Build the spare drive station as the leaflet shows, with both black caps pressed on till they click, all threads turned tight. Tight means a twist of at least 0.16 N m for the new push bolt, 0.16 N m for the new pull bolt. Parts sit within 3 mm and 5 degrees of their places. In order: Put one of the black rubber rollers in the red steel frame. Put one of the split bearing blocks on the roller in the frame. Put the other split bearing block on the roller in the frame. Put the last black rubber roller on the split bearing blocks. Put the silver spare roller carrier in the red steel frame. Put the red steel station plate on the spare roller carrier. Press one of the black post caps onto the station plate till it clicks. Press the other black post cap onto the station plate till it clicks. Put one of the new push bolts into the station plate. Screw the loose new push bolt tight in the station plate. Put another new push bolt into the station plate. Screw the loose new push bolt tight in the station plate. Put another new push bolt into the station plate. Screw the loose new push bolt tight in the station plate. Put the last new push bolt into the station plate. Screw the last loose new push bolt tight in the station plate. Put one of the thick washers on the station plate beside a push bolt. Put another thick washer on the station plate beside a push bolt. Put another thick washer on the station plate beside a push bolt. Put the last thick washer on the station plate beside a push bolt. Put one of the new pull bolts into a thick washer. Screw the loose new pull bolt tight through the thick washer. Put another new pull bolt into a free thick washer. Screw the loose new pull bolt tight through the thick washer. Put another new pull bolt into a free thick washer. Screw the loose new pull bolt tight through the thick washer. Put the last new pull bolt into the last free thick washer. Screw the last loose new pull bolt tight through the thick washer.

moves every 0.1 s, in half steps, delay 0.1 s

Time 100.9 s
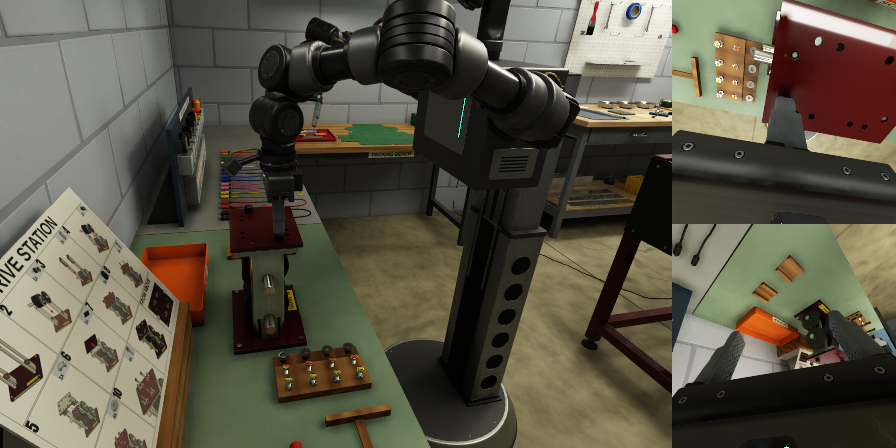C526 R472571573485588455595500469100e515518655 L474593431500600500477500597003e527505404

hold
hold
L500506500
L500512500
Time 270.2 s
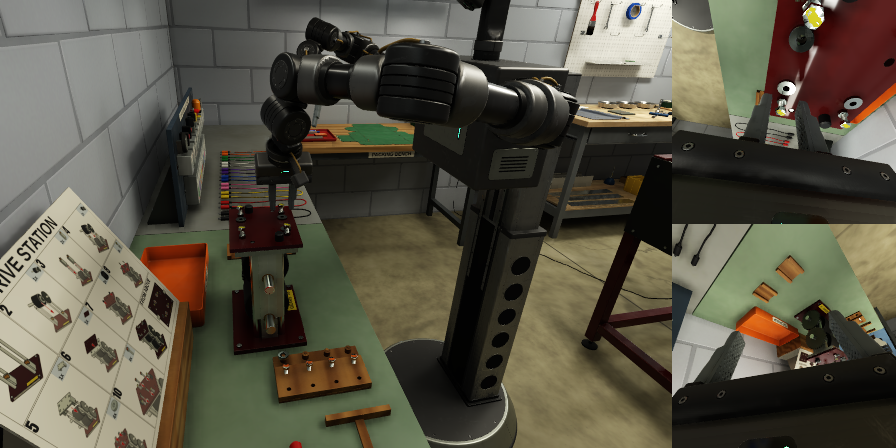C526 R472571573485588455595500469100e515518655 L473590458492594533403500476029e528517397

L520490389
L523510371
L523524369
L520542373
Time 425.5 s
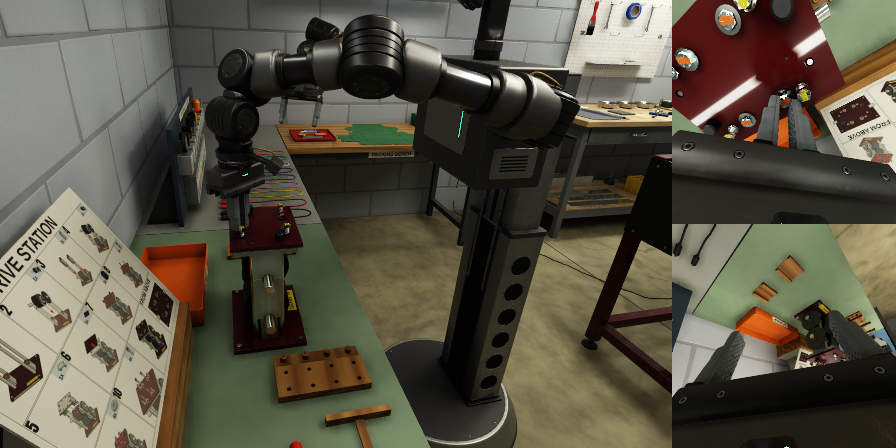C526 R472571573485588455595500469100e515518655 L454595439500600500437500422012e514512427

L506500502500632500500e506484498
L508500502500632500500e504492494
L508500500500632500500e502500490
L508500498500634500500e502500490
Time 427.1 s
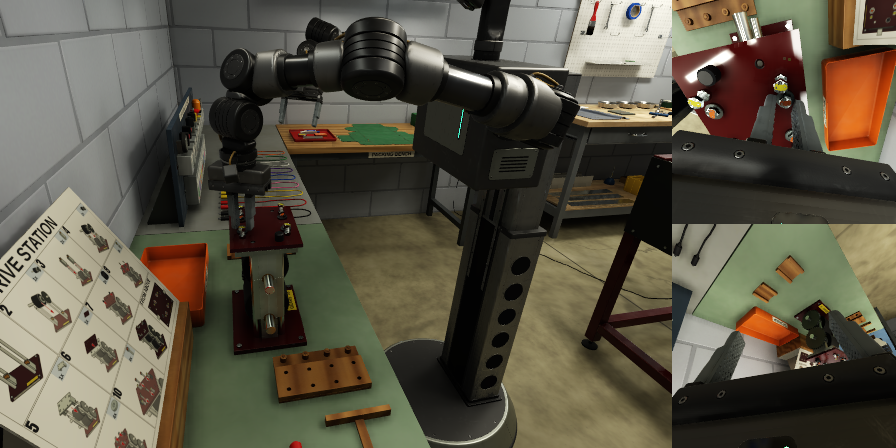C526 R472571573485588455595500469100e515518655 L455595439500600500400500508020e514512425

L494498498500366500500e496504508
L496500498500366500500e496506506
L496502496500368500500e498504504
L496502496500376500500e500502502
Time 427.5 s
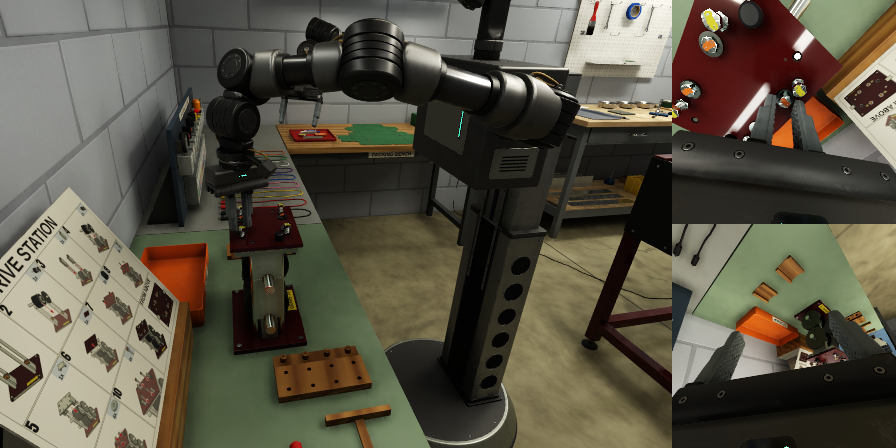C526 R472571573485588455595500469100e515518655 L454595439500600500430500428020e513513426

L498500496500416500500
L500498498500460500488
hold
hold
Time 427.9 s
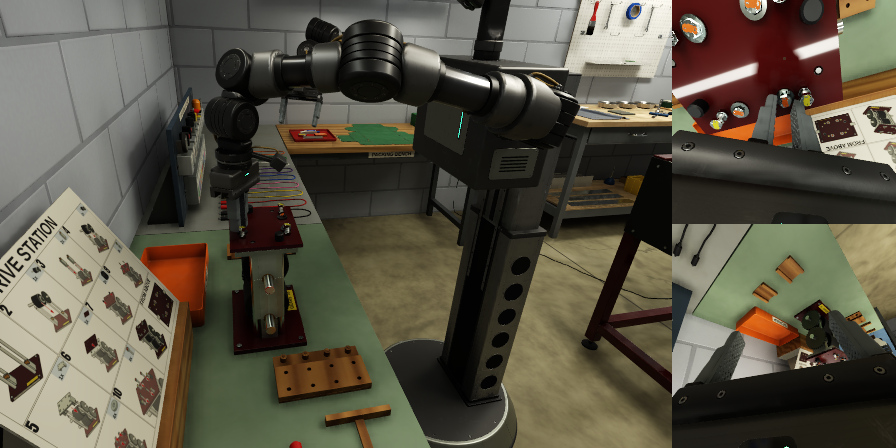C526 R472571573485588455595500469100e515518655 L453595438500600500472500404013e513513427

hold
hold
hold
L502500502500548500500
L502500504500598500500
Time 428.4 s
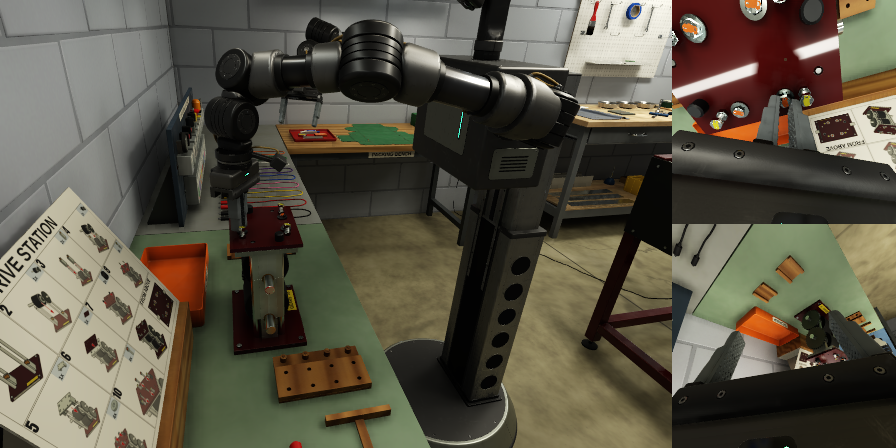C526 R472571573485588455595500469100e515518655 L453595438500600500470500404012e513513427

L504500504500628500500
L506500504500634500500
L506500502500632500500e506486496
L508500502500634500500e504492494
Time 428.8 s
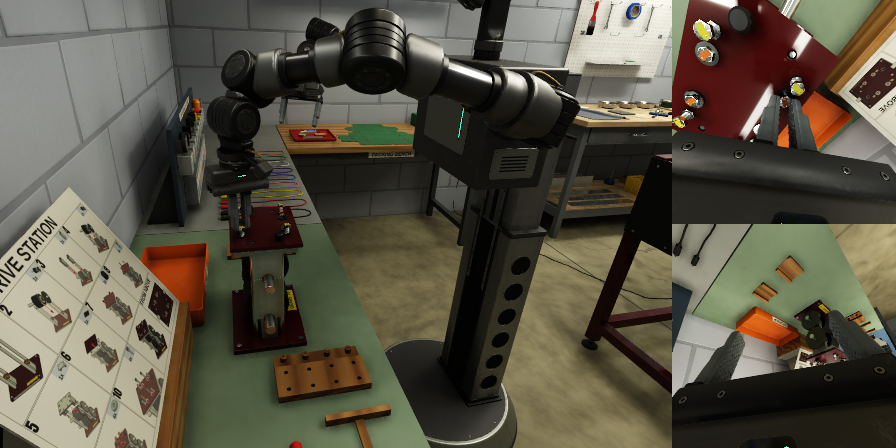C526 R472571573485588455595500469100e515518655 L454595439500600500410500456012e514509427

L508500500500632500500e502500492
L508500498500632500500e502496494
L508500496500632500500e502496494
L506500496500626500510e502496494
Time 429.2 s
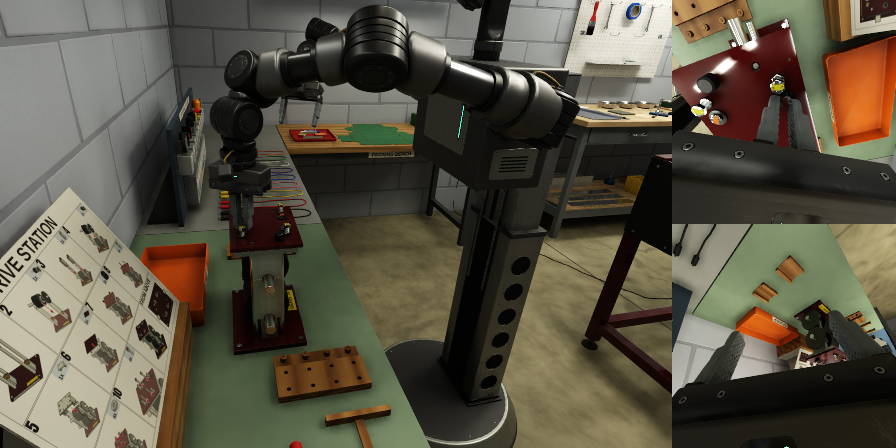C526 R472571573485588455595500469100e515518655 L455595439500600500408500540012e515508426

L504500496500586500508
L502500498
L500500500500508500500
L498500500500492500500
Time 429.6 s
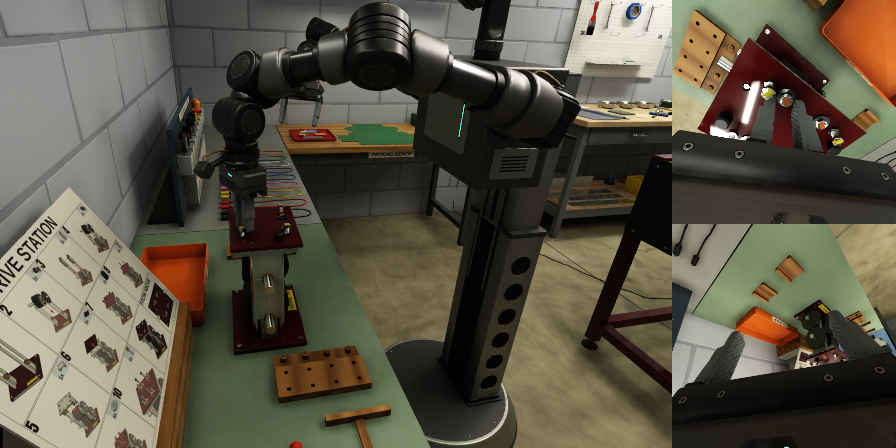C526 R472571573485588455595500469100e515518655 L456595439500600500438500578020e516507425

L496500502500452500500
L494502502500406500500
L494502502500376500500
L494500502500368500500e492522504
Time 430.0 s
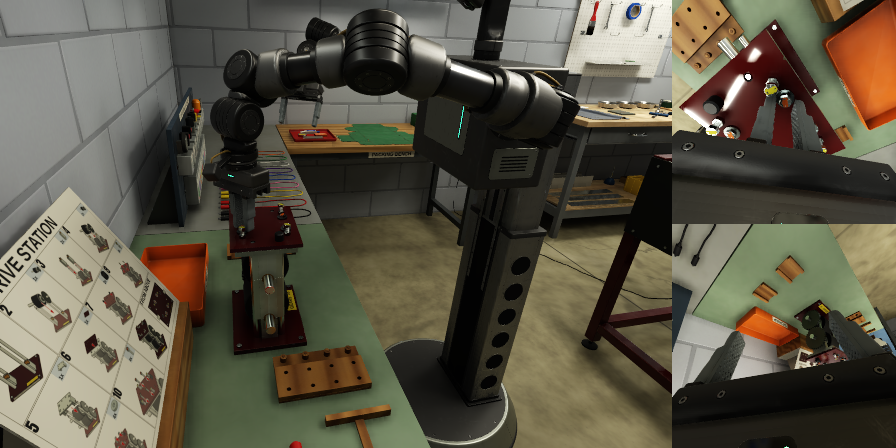C526 R472571573485588455595500469100e515518655 L456595439500600500419500558020e515510425

L496500502500366500500e494510508
L494500500500368500500e496504510
L494500498500366500500e496506508
L494500496500368500500e498502506
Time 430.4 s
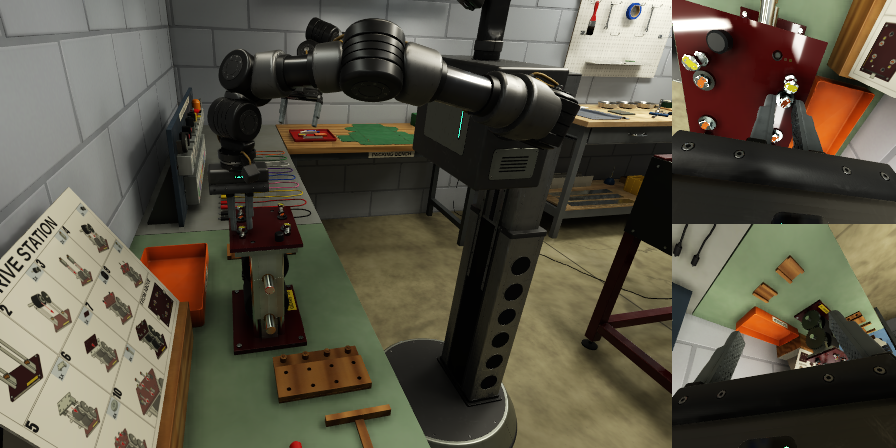C526 R472571573485588455595500469100e515518655 L454595439500600500406500465020e514513426

L496500496500368500500e498500506
L498500494500374500500e498500504
L498498496500416500500
L500500498500460500488
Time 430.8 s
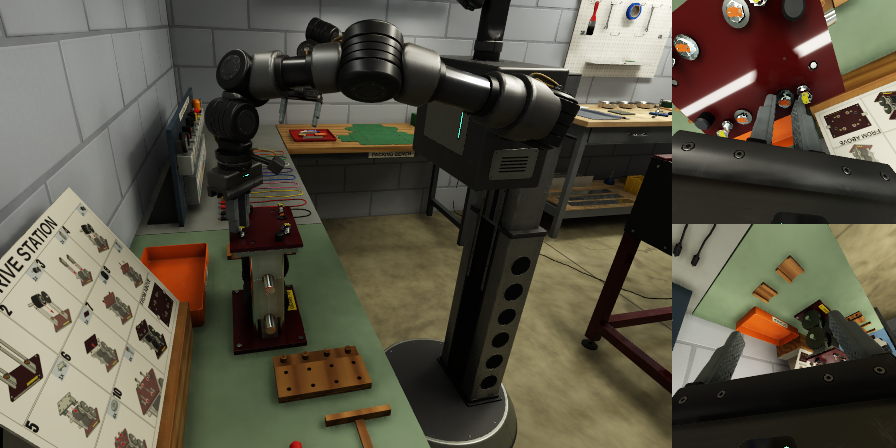C526 R472571573485588455595500469100e515518655 L453595438500600500464500407020e513513427

hold
hold
hold
L500500500500510500500
